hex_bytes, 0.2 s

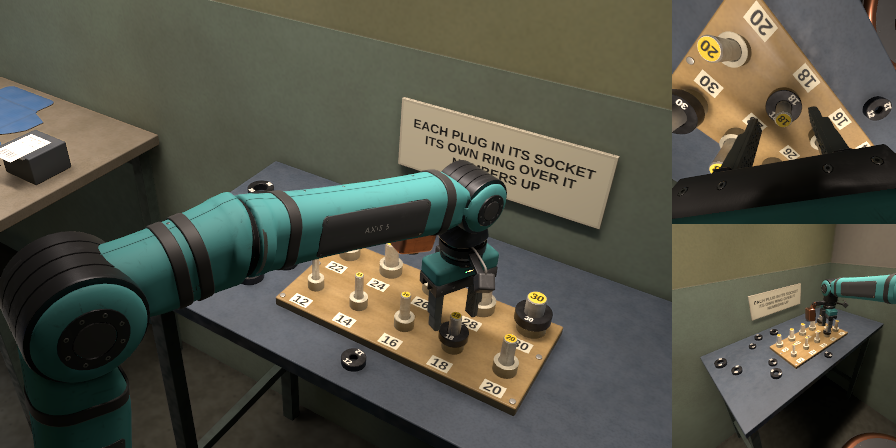R 188 767 834, 0 100 -1, -89 0 -45, 60. Camera 830, 0 58 82, 100 0 0

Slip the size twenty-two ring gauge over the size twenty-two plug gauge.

6557986F4811851715746
